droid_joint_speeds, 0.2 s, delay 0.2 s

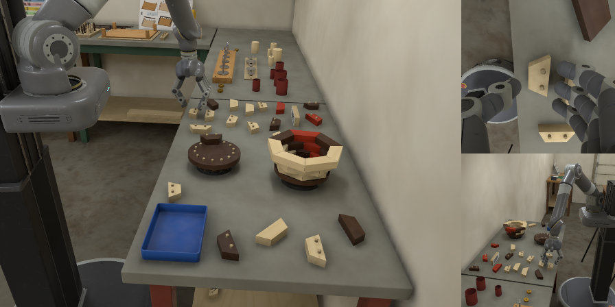R joints -42 46 16 99 -35 42 71, 408 448 60, 5 -1 -100, 98 -18 5, 45, tips 0 -36 176, 30 33 178, 0 33 178, -30 33 178. Torso joints 864. Base. Camera 394 -934 610, 11 86 -49, 99 -11 3

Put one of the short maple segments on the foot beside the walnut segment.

[0.01, 0.08, 0.01, -0.02, -0.06, -0.06, 0.08, 0.70, 0.000, 0.000, 0.000, 0.000, 0.000, 0.000, 0.000, 0.000, 0.000, 0.000, 0.000, 0.000, 0.000, 0.000, 0.000, 0.00]
